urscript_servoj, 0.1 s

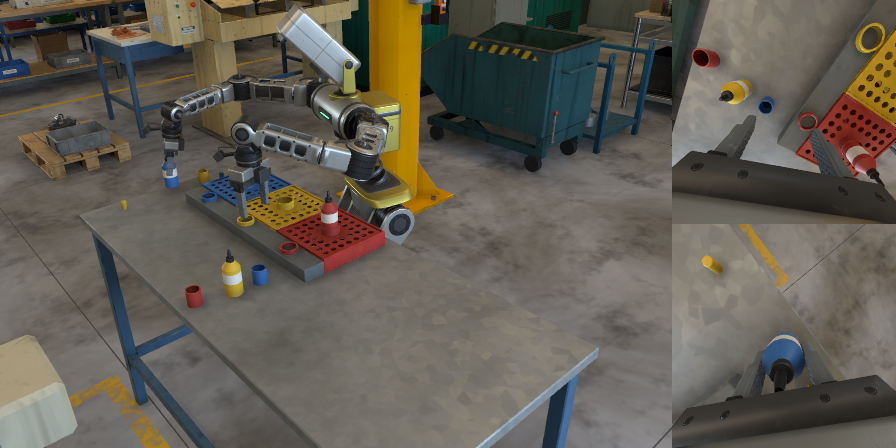R joints 94 40 -98 68 -92 77 -144, 597 -288 83, 21 -2 -98, -13 -99 0, 47. L joints 101 62 -83 89 -85 108 -26, 454 366 202, 0 0 -100, -81 -58 0, 75. Torso joints 375. Base. Camera 757 1774 904, -31 -82 -47, -93 37 -4
servoj([1.6419, 0.6992, -1.7035, 1.1864, -1.6089, 1.3388, -2.5151]) # right
rq_move(145) # right
servoj([1.7701, 1.0874, -1.4412, 1.5542, -1.4793, 1.8786, -0.4593]) # left
rq_move(80) # left
set_torso([0.375])
set_base([0.000, 0.000, 0.0000])

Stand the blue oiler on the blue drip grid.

servoj([1.7214, 0.7008, -1.7055, 1.1922, -1.5683, 1.4039, -2.5334]) # right
rq_move(159) # right
